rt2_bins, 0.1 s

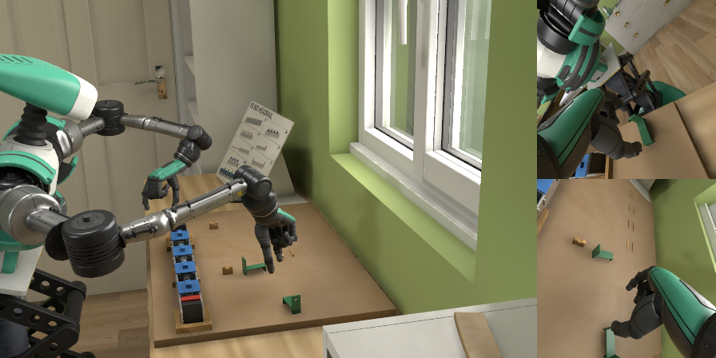R 626 -273 94, 11 -18 -98, 42 90 -12, 41, tips 15 8 124, 15 85 125, 6 43 74, -10 40 66, -22 39 60. L 394 216 80, -11 -18 -98, 97 19 -15, 41, tips 15 -8 125, 15 -85 125, 6 -43 74, -10 -40 66, -21 -40 59. Base. Camera 387 -1554 686, 17 94 -30, 98 -19 -4

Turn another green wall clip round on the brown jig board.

0 125 141 128 127 128 103 146 128 128 128 128 128 128 128 128 128 128 128 128 128 128 128 128 128 128 128 128 128 147 128 128 128 128 128 128 128 128 128 128 128 128 128 128 128 128 128 128
